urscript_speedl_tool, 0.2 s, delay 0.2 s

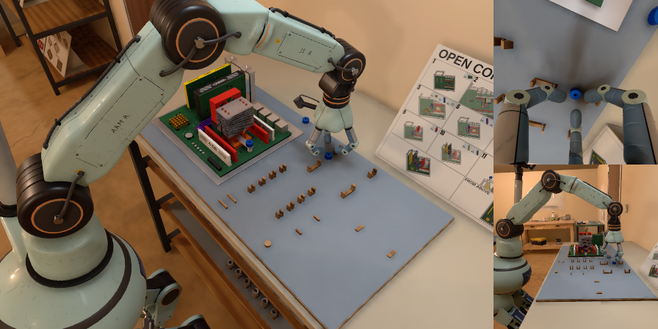R 183 686 720, 1 100 0, 88 -1 48, 30, tips 0 -23 133, 20 11 133, -20 12 133. Base. Camera 726, -3 71 70, 100 4 0

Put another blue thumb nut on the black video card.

speedl(in_tool([0.000, 0.000, 0.003, 0.00, 0.00, 0.13]), a=5)
rq_move(200)
set_thumb([0.000, 0.000, 0.000])
set_index([0.000, 0.000, 0.000])
set_middle([0.000, 0.000, 0.000])
set_base([0.000, 0.000, 0.00])
